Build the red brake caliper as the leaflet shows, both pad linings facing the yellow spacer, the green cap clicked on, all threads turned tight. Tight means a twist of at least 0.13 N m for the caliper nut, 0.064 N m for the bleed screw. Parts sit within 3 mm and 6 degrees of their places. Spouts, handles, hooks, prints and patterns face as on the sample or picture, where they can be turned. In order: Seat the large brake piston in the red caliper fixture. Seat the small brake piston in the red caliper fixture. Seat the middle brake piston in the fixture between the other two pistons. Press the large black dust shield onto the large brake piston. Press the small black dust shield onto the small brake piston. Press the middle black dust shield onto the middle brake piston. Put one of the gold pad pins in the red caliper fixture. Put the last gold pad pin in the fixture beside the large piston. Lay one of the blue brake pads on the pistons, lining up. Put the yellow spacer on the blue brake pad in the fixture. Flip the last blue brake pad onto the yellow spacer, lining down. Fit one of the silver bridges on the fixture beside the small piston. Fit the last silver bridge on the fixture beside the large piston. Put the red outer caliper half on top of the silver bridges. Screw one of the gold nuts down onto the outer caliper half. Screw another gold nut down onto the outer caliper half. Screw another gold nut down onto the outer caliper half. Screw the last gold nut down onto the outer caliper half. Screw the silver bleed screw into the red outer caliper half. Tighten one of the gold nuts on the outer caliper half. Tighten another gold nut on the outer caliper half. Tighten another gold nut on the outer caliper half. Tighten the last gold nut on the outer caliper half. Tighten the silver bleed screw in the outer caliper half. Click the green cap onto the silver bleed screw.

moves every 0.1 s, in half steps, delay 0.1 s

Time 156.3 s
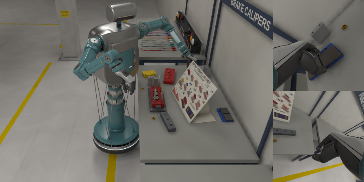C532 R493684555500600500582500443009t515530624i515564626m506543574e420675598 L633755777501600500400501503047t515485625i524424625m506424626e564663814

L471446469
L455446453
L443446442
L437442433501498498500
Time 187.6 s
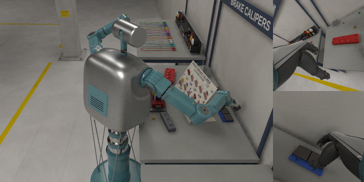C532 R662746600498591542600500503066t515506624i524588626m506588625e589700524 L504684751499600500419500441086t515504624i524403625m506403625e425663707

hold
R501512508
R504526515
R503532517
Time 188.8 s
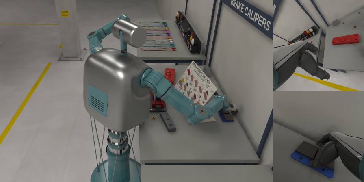C532 R663758606499591542600500503066t515506624i524588626m506588625e588706532 L504684751500600500419500441086t515504624i524403625m506403625e425663707

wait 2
R500502500t500506500i500496500m500495500
hold
R500502500t500506500i500496500m500495500
Rt500505500i500495500m500495500
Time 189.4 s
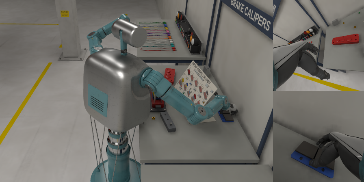C532 R663758606499591542600500503058t515511624i524584626m506584625e588706532 L504684751500600500419500441086t515504624i524403625m506403625e425663707

Rt500505500m500495500
Ri500495500m500495500
Rt500499500i500495500m500495500
Ri500495500m501500500
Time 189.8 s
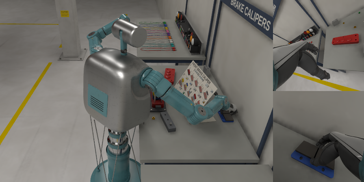C532 R663758606499591542600500503050t515514624i524579626m506580625e588706532 L504684751500600500419500441086t515504624i524403625m506403625e425663707

Ri500495500m500501500
Rt501511499i499496499m500495498
Rt501517498i499493499m500491498
Rt501512499i499496499m500494499
Rt500512499i500494499m500493499
Rt500512499m500492499
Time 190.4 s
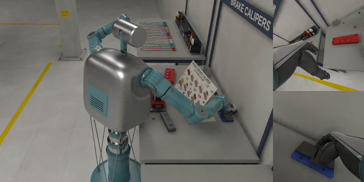C532 R663758606499591542600500503046t515516624i524575625m507579625e588706532 L504684751500600500419500441086t515504624i524403625m506403625e425663707

Rt501514498i500494499m500491498
Rt501516498m500490498
Rt501517497i499495499m499489497
R500498500t501518497m499488497
R500490500t501519496i499494499
R501480496
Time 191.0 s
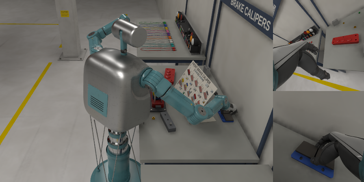C532 R663757606499591542600500503042t516518624i524573625m506578626e588706532 L504684751499600500419500441086t515504624i524403625m506403625e425663707

R500470490t501520496i499492499m500487497
R502468477500498500500t501514497i500495500m500490498
R503468462500494500500t500509499i500494500m500493499
R503470445497488500500t499488504i501505502m501504503
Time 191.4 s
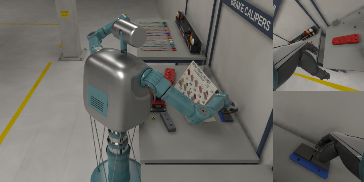C532 R663752602498591542600500504013t517537620i523565624m506566623e589704529 L504684751500600500419500441086t515504624i524403625m506403625e425663707

R501480458497488500500t499491504i501500501m501500502
Rt499495503i501499501m500499502
Ri500496500
R500500500t500504500i500496500m500496500
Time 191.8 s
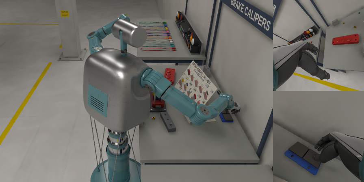C532 R663748596496591541599500510018t515531624i524564625m506564625e589699522 L504684751500600500419500441086t515504624i524403625m506403625e425663707

Rt500504500i500496500m500495500
Ri500496500
Rt500503500i500496500m500495500
Rt500503500i500495500m500495500
